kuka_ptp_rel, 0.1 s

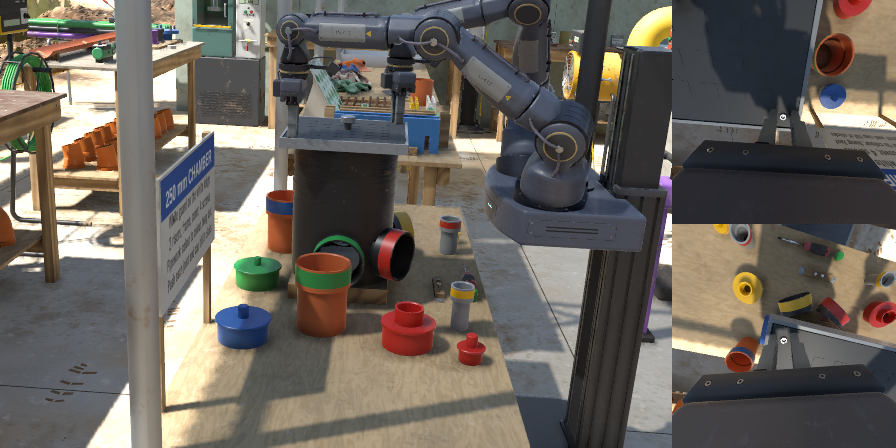R joints -77 59 -91 105 41 75 139, 406 -117 1071, 0 0 -100, -31 95 0, 18. L joints -17 60 -10 36 -11 89 -169, 646 114 1071, -1 0 -100, 1 100 0, 18. Torso joints 563. Base. Camera 467 1897 1420, 4 -95 -30, -100 -5 4

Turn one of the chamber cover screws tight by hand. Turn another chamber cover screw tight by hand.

R: PTP_REL {A1 -0.55, A2 -1.28, A3 -0.13, A4 -0.81, A5 -1.52, A6 0.72, A7 1.20}
R: GRIP(20.9)
L: PTP_REL {A1 -0.17, A2 -0.09, A3 0.00, A4 -1.31, A5 0.00, A6 1.40, A7 -0.11}
L: GRIP(18.3)
